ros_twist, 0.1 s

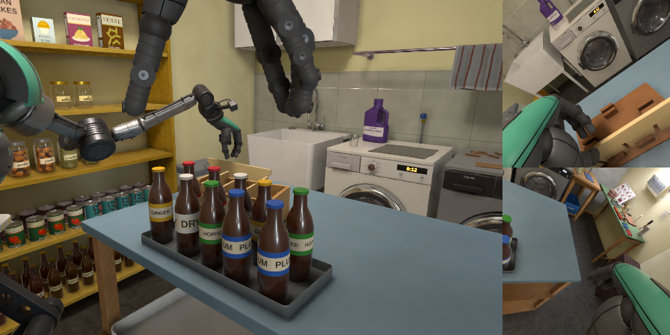R 399 -300 356, 0 0 -100, 100 0 0, 96, tips 15 -12 123, 21 106 124, 4 106 125, -13 107 122, -28 104 102. L 572 521 134, 1 0 -100, -79 -62 0, 19, tips 15 -30 125, 23 -64 125, 7 -64 126, -10 -40 66, -21 -39 59. Base. Camera 359 -559 368, 25 94 -25, 97 -25 1

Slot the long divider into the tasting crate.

right_twist: {linear: {x: 0.000, y: 0.000, z: 0.000}, angular: {x: 0.00, y: 0.00, z: 0.00}}
right_gripper: {position: 0.096}
right_thumb: {thumb_x: 0.000, thumb_y: 0.000, thumb_z: 0.000}
right_index: {index_x: 0.000, index_y: 0.000, index_z: 0.000}
right_middle: {middle_x: 0.000, middle_y: 0.000, middle_z: 0.000}
right_ring: {ring_x: 0.000, ring_y: 0.000, ring_z: 0.000}
right_little: {little_x: 0.000, little_y: 0.000, little_z: 0.000}
left_twist: {linear: {x: -0.001, y: -0.001, z: -0.028}, angular: {x: 0.00, y: 0.00, z: 0.00}}
left_gripper: {position: 0.019}
left_thumb: {thumb_x: 0.000, thumb_y: 0.000, thumb_z: 0.000}
left_index: {index_x: 0.000, index_y: 0.000, index_z: 0.000}
left_middle: {middle_x: 0.000, middle_y: 0.000, middle_z: 0.000}
left_ring: {ring_x: 0.000, ring_y: 0.000, ring_z: 0.000}
left_little: {little_x: 0.000, little_y: 0.000, little_z: 0.000}
cmd_vel: {linear: {x: 0.000, y: 0.000}, angular: {z: 0.00}}
